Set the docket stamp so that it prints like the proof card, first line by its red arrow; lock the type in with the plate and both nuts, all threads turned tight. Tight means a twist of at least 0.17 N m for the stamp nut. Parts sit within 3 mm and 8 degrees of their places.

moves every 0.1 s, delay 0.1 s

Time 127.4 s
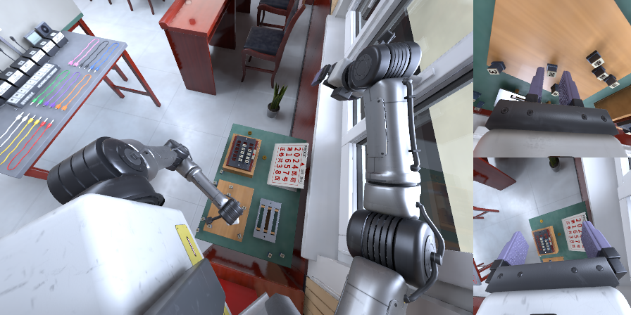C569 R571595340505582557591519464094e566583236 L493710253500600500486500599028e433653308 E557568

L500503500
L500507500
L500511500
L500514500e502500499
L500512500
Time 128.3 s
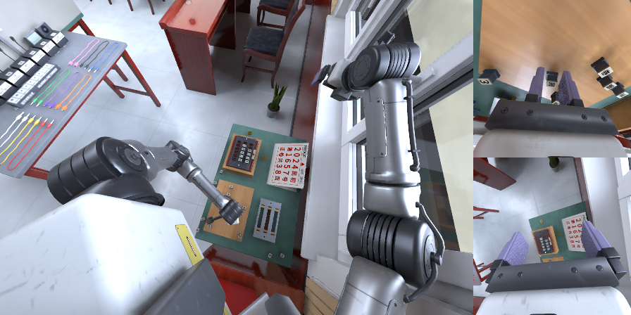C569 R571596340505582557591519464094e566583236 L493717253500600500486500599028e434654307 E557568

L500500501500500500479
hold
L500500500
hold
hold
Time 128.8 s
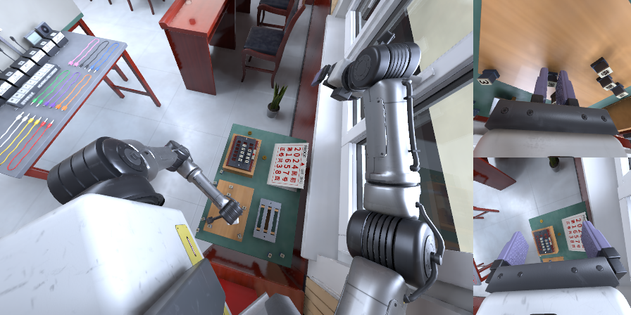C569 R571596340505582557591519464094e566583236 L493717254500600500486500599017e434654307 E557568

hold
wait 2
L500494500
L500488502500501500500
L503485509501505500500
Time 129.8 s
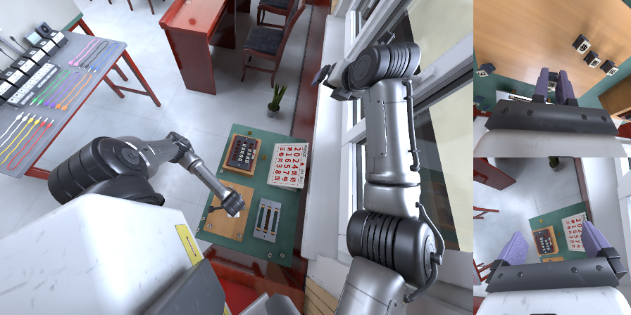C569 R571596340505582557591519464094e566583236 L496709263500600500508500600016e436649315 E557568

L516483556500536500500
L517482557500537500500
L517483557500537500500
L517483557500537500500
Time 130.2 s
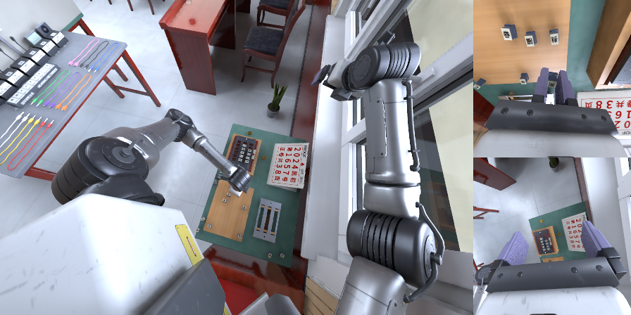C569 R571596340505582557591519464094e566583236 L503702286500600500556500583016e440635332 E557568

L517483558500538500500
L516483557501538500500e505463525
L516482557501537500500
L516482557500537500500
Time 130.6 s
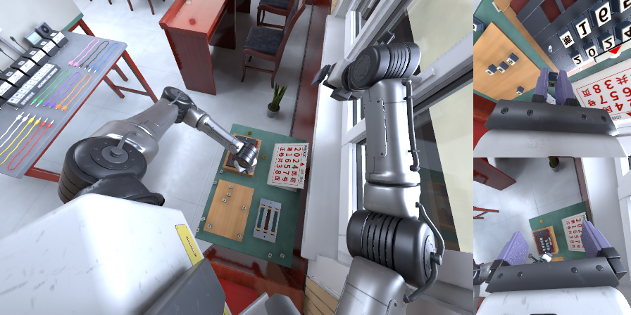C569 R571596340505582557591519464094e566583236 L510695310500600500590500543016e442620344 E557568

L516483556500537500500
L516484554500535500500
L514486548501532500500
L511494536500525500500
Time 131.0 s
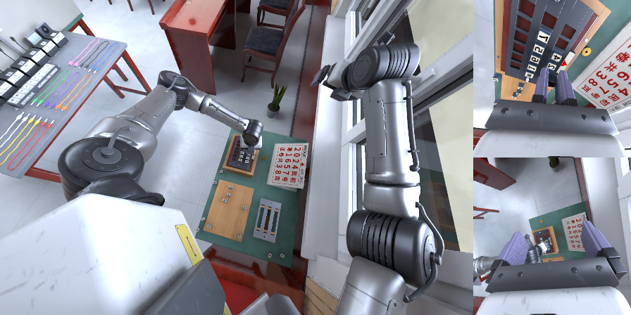C569 R571596340505582557591519464094e566583236 L516688332500600500600500494016e444609350 E557568

L506505523500516500500
L503518510500508500500
L501527503
L500525500
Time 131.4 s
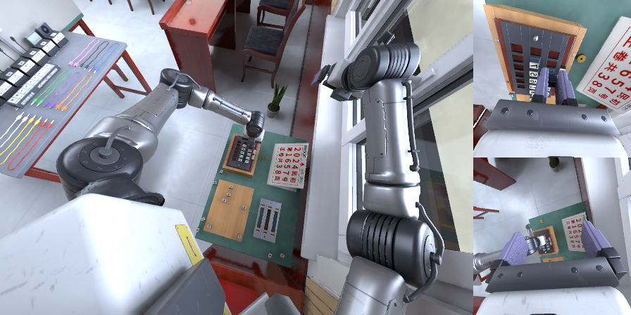C569 R571596340505582557591519464094e566583236 L519692341500600499596500473016e446608350 E557568

L500518499
L500508500
hold
hold
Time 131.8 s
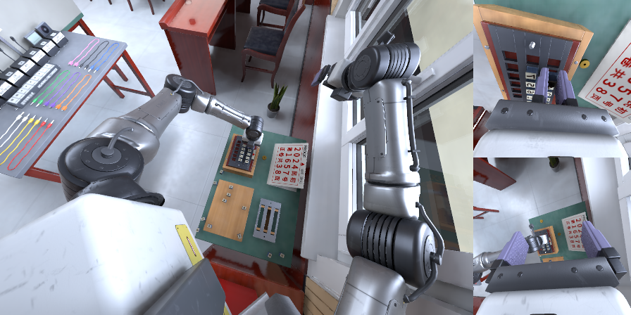C569 R571596340505582557591519464094e566583236 L519698341500600500596500473016e448612348 E557568

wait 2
L500500500497500498500
L501502500493500496500
L500503501492500496500
L500503501495500498500
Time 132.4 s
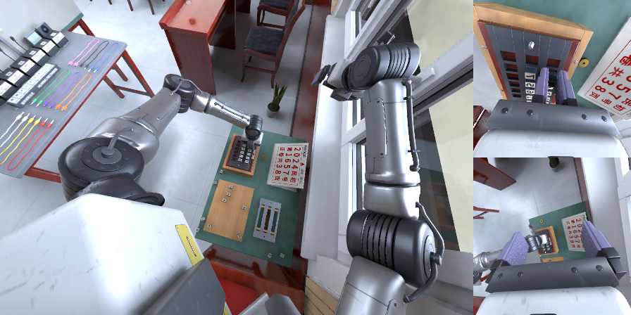C569 R571596340505582557591519464094e566583236 L519699341503600495596496473016e447612348 E557568

L500503502
L499502503
L498501503501500501500
L498501503504500502500
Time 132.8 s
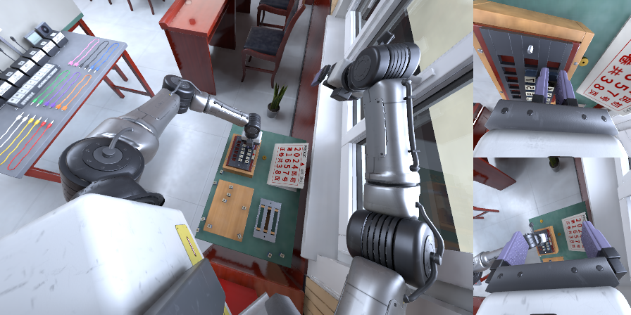C569 R571596340505582557591519464094e566583236 L519700341504599491596493474016e446612348 E557568

L500501502507500503500
L500502500507500503500
L501503500506500502500
L501504500
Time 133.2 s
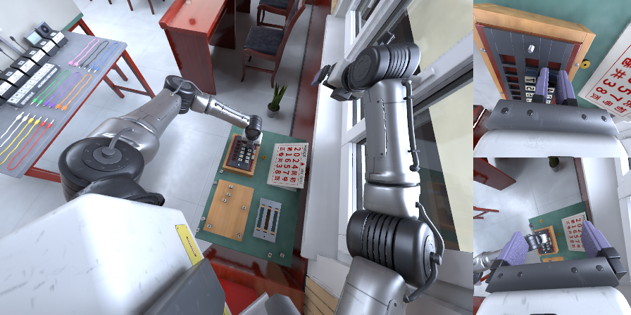C569 R571596340505582557591519464094e566583236 L519700341501600497596498473016e448612348 E557568

L500503500
hold
hold
L500500500500500500510
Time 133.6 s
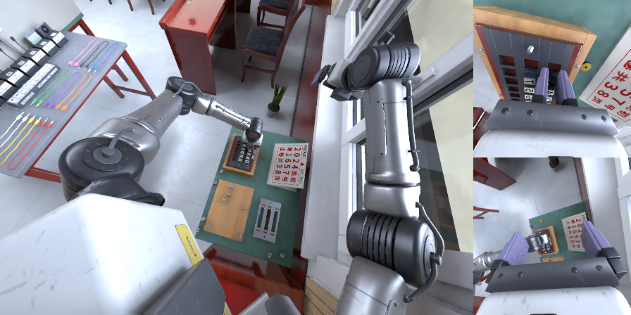C569 R571596340505582557591519464094e566583236 L519701341500600500596500473016e449613348 E557568

L500500500500500500508
hold
hold
hold
hold
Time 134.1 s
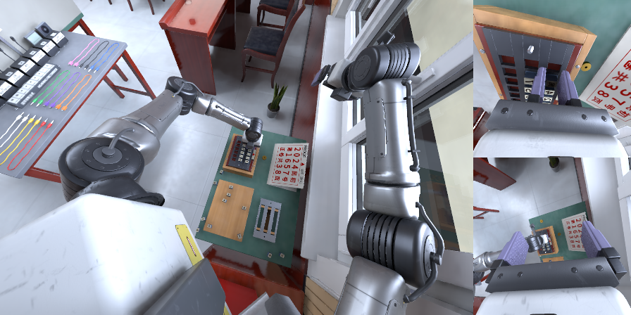C569 R571596340505582557591519464094e566583236 L519701341500600500596500473024e449613348 E557568

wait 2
L500494500
L500485500500500500504
L498473497500502500500
L495466492500504500500
L488472481500508500500e487484508
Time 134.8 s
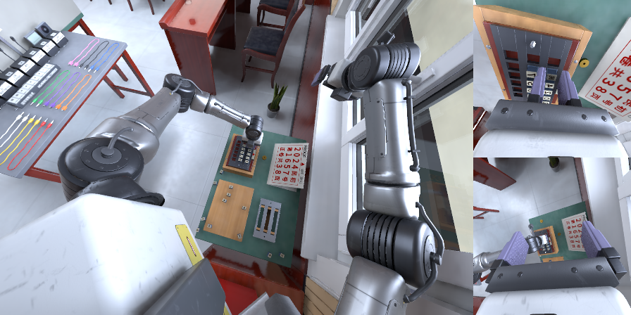C569 R571596340505582557591519464094e566583236 L518695341500600500596500472028e447610349 E557568

L481485469500513500500e487489505
L474499457500518501500
L470508451500521501500
L468513447499523500500
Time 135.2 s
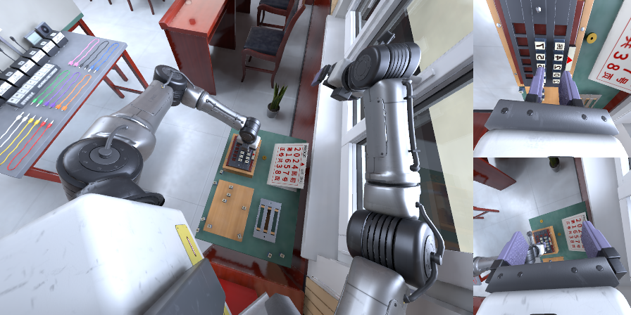C569 R571596340505582557591519464094e566583236 L511688329500600501590500456028e441606351 E557568

L468513448499523500500
L467512448500522500500
L468512448500522500500
L468512448500522500500
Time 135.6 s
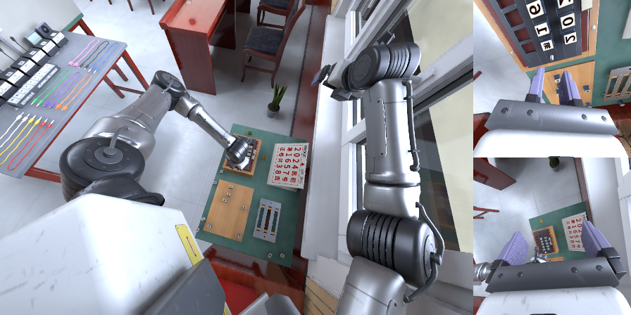C569 R571596340505582557591519464094e566583236 L498693308500600500571500430028e438610349 E557568

L469512449500522500500
L468512448500523500500
L468513448500523501500
L468513448499522501500
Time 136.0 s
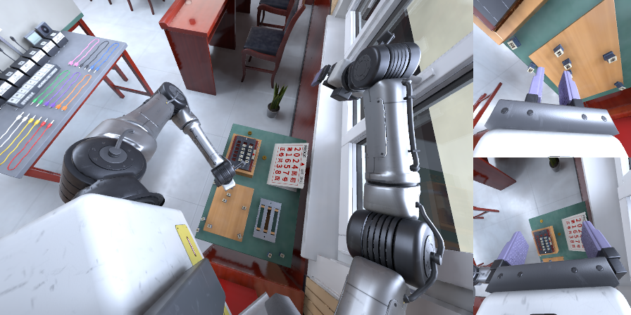C569 R571596340505582557591519464094e566583236 L485698286501600500545500411028e438619345 E557568

L469512448499522500500
L468512448500522500500
L468512448500522500500
L468512448500523500500
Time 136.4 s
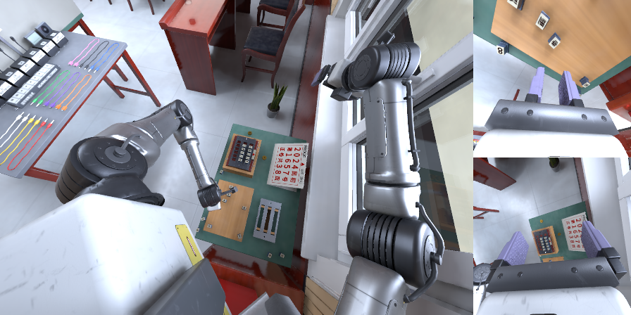C569 R571596340505582557591519464094e566583236 L472703265500600500515500401028e441631336 E557568

L468512449500522500500
L471515453500520500500
L474517457500518500500
L481514470500514500500
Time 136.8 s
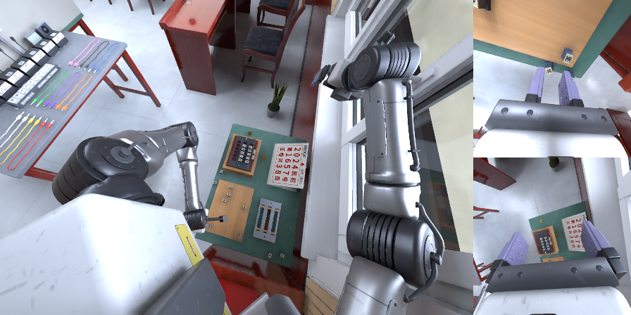C569 R571596340505582557591519464094e566583236 L459708244501600500483500401028e445644322 E557568

L488508481500509500500
L495503492
hold
hold
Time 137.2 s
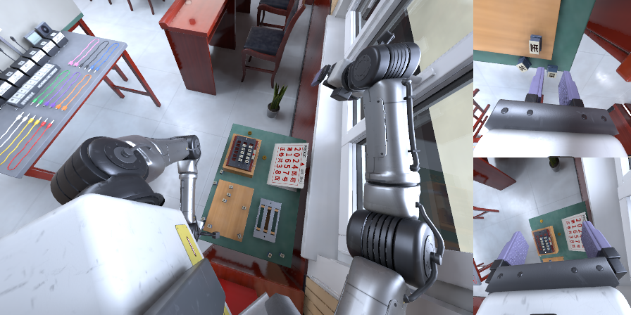C569 R571596340505582557591519464094e566583236 L453712234501600500469500405028e447650314 E557568

hold
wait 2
L499503500500499501500
L499507501500497501500
L499512500
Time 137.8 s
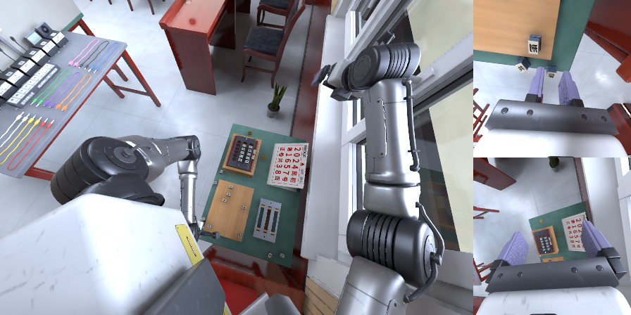C569 R571596340505582557591519464094e566583236 L453713235500600500471500404028e447650314 E557568

L499514500500498500500
L499512500
L500508500
L500504500
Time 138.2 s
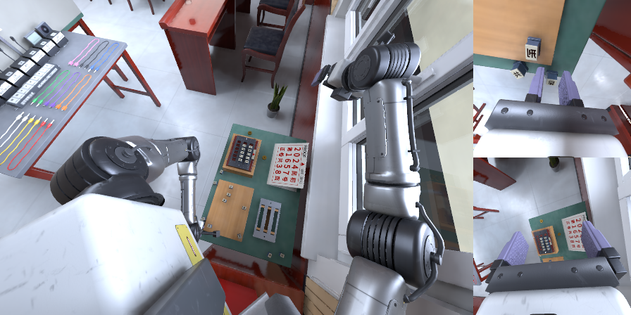C569 R571596340505582557591519464094e566583236 L453718235500600500473500404028e446650313 E557568

hold
hold
L500500500500500500479
hold
hold
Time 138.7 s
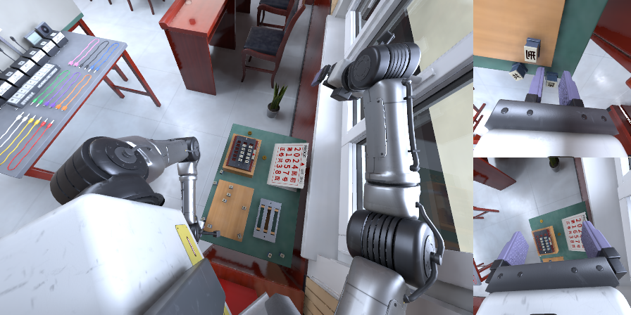C569 R571596340505582557591519464094e566583236 L453719235500600500473500404028e446651313 E557568

hold
hold
hold
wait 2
L500493500
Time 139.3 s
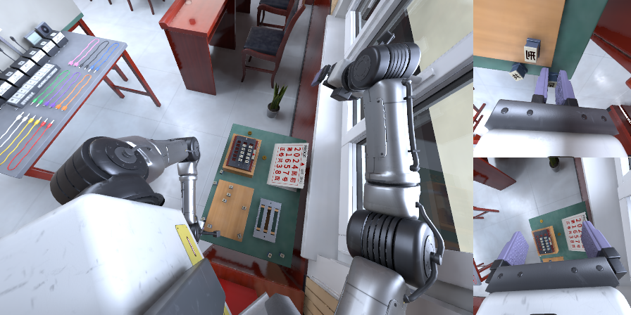C569 R571596340505582557591519464094e566583236 L453719235500600500473500404016e446651313 E557568

L500485501
L500477502500499500500
L502475504500498500500
L509480513500494500500
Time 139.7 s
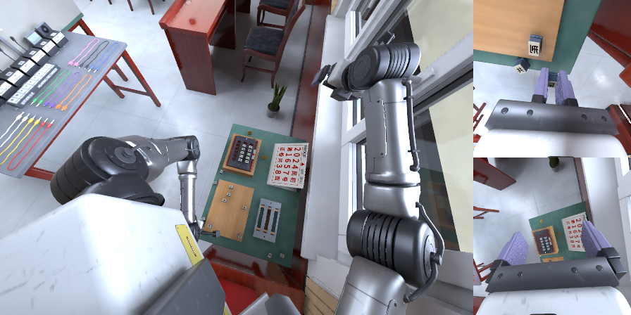C569 R571596340505582557591519464094e566583236 L453714235500600500473500404016e446650314 E557568

L516488526500490500500
L524491540500484500500
L529490549500481500500
L532489554500479500500
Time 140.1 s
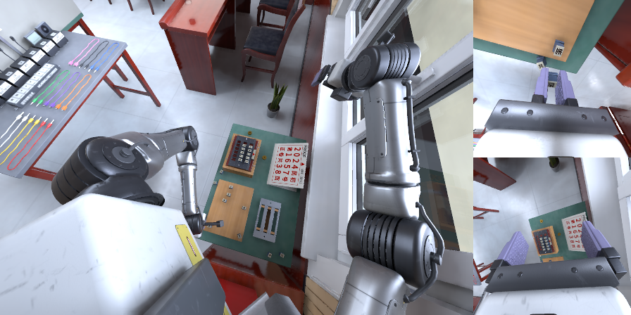C569 R571596340505582557591519464094e566583236 L459707245500600500487500401016e445643323 E557568

L533489555500478500500
L533489555500478500500
L533489554500478500500
L533489554500478500500
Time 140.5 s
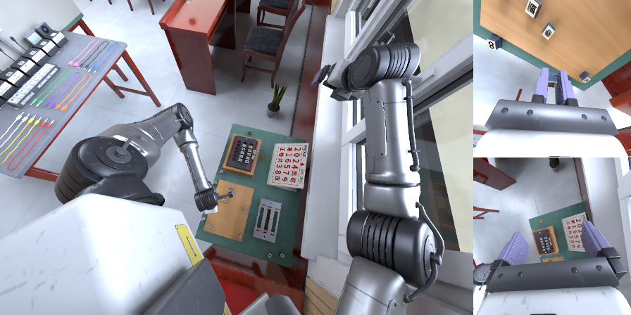C569 R571596340505582557591519464094e566583236 L472702267500600500518500402016e440629337 E557568

L533489555501478500500
L533489555501478500500
L533489555500478500500
L533489555500478499500
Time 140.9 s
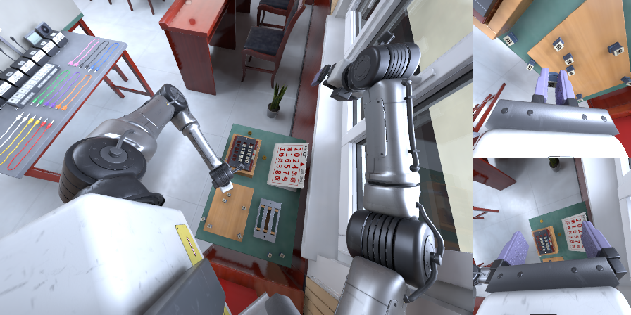C569 R571596340505582557591519464094e566583236 L486698289500600500548500412016e437617345 E557568

L533489555500478499500
L533489554501478500500
L533489554501478500500e509486507
L533489555500478500500
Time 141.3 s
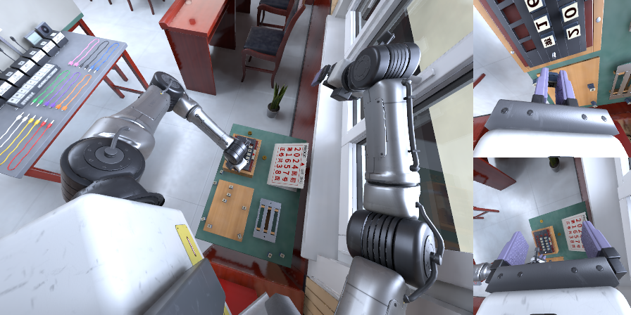C569 R571596340505582557591519464094e566583236 L499693312500600500573500432016e437610349 E557568

L533489555500479500500
L532489552500480500500
L529491547501481500500
L522497537501485500500
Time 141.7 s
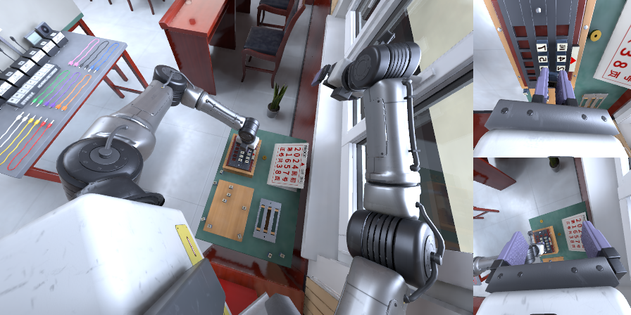C569 R571596340505582557591519464094e566583236 L513688335500600499590500457016e442605351 E557568

L515504526500489500500
L508518513
L503528504
L500527499501500500500
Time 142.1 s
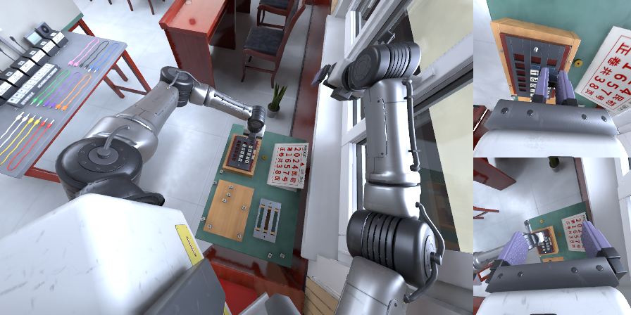C569 R571596340505582557591519464094e566583236 L520690347500600499596500473016e447607350 E557568

L499518499
L499509500
hold
hold
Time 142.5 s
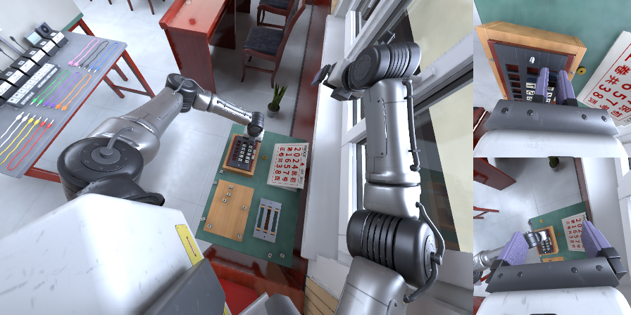C569 R571596340505582557591519464094e566583236 L520698346500600500596500473016e449611348 E557568

L500500500
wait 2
L501500500497500499500
L501501500492500497500
L501502500491499496500
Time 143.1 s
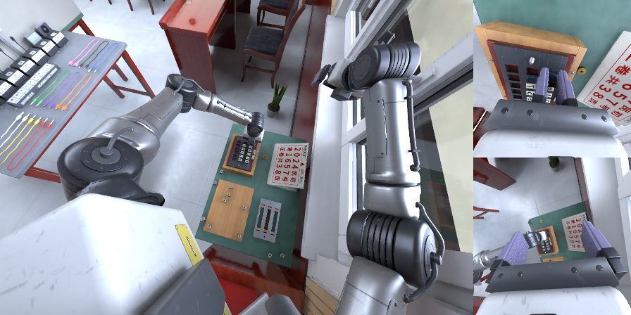C569 R571596340505582557591519464094e566583236 L520699346500600499596499473016e449611348 E557568

L500503500
L499502501498500499500
L498502503
L498501504501500501500
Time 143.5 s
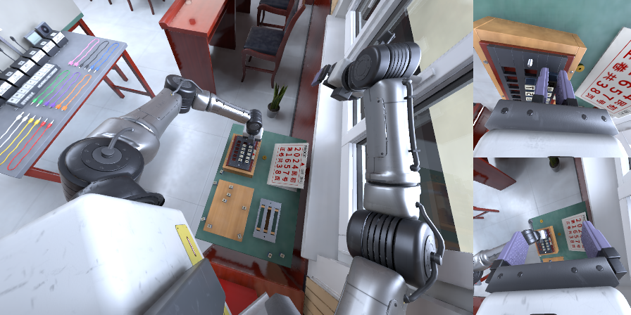C569 R571596340505582557591519464094e566583236 L520699346504599490596494474016e448612348 E557568

L499501503505500502500
L500501502507500503500
L501502501507500502500
L501503501506500502500e507498500
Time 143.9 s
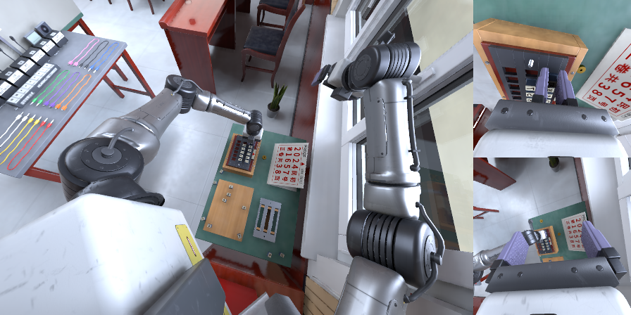C569 R571596340505582557591519464094e566583236 L520700346502600494596497473016e449612348 E557568

L501503501
L501502501
hold
L500501501
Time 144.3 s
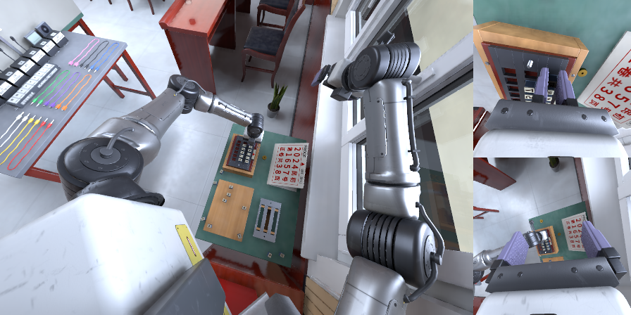C569 R571596340505582557591519464094e566583236 L520701346500600499596500473016e451612348 E557568

hold
hold
L500500500
hold
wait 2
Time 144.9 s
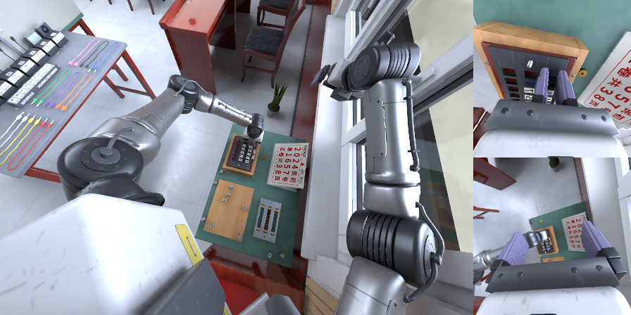C569 R571596340505582557591519464094e566583236 L520701346500600499596500473016e451612348 E557568

L500500500500500500510
L500500500500500500508
hold
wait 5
L500493501
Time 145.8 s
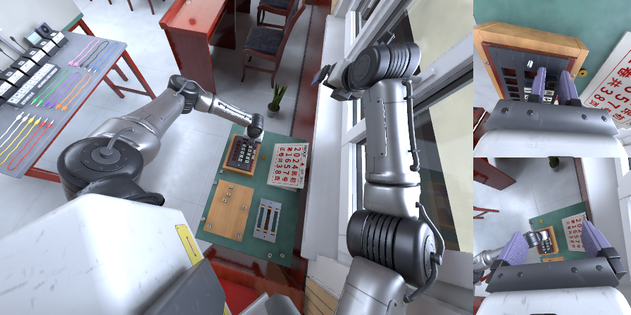C569 R571596340505582557591519464094e566583236 L520701346500600500596500473024e451612348 E557568

L500485500500500500504
L501473497500499500500
L501467491500497500500
L503472478500493500500
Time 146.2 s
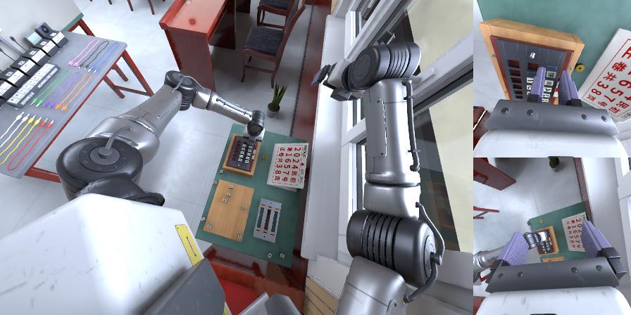C569 R571596340505582557591519464094e566583236 L520694345500600500597500474028e449609349 E557568

L504484464500490500500
L506498449500487501500
L507507442500484501500
L507511439499483500500
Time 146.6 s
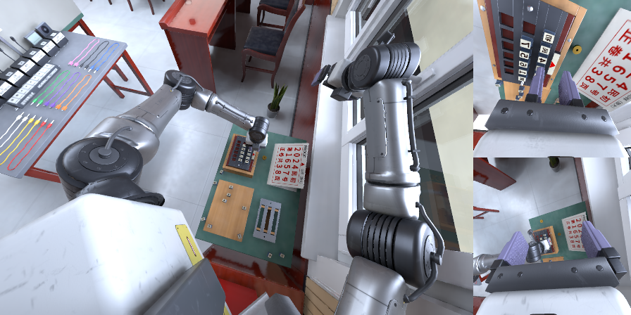C569 R571596340505582557591519464094e566583236 L522688329500600500599500489028e449609350 E557568

L506511439499483500500
L506511439500483500500e522524483
L507511439500483500500
L507511439500483500500
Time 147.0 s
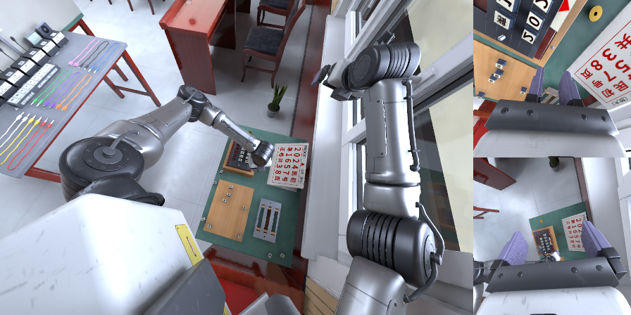C569 R571596340505582557591519464094e566583236 L525693304500600500599500514028e457618344 E557568

L507510439500483500500
L507510439500483500500
L507510439500483500500
L507511439500483500500
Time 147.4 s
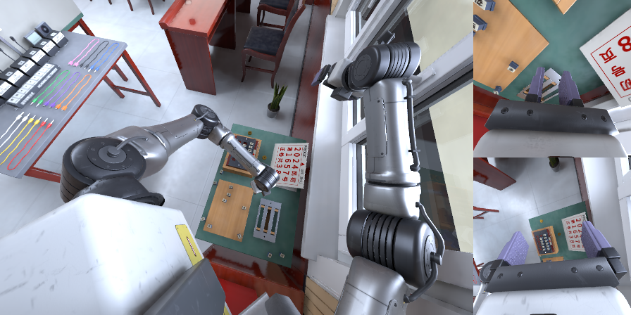C569 R571596340505582557591519464094e566583236 L528697279500600500593500537028e466630332 E557568

L507511439500483500500
L507511439499483500500
L507511440500483500500
L506510440500483500500
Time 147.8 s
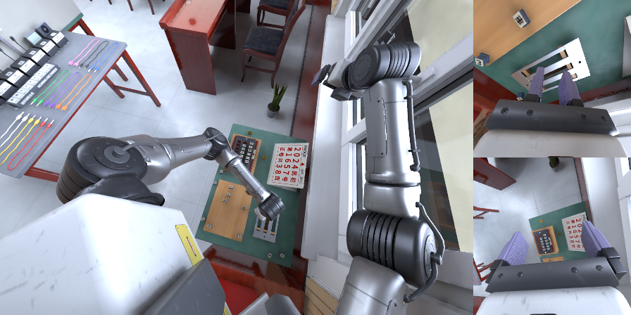C569 R571596340505582557591519464094e566583236 L531702254500600499581501559028e474642315 E557568

L507510439500483500500e516518450
L507510439500483500500
L507511440500484499500
L505514444500485499500
